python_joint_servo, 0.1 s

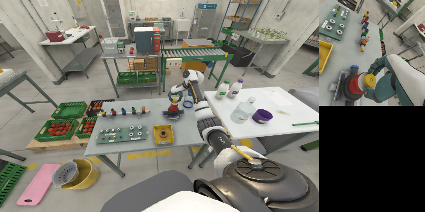R joints 40 28 74 55 -94 -52, 559 -359 148, 0 0 -100, 62 79 0, 38, tips 15 20 124, 24 73 125, 6 73 126, -10 40 66, -21 39 60. Torso joints 462. Base. Head -22 46. Camera 66 -36 685, 64 -26 -72, -38 -93 0
arm.servo_j([0.694, 0.494, 1.293, 0.960, -1.646, -0.904])
arm.gripper.move(0.038)
arm.move_thumb(0.015, 0.020, 0.124)
arm.move_index(0.024, 0.073, 0.125)
arm.move_middle(0.006, 0.073, 0.126)
arm.move_ring(-0.010, 0.040, 0.066)
arm.move_little(-0.021, 0.039, 0.060)
torso.move(0.462)
base.move(0.000, 0.000, 0.000)
head.move(-0.385, 0.804)

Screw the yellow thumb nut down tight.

arm.servo_j([0.865, 0.455, 1.018, 0.970, -1.804, -1.295])
arm.move_index(0.023, 0.073, 0.125)
arm.move_little(-0.021, 0.039, 0.059)
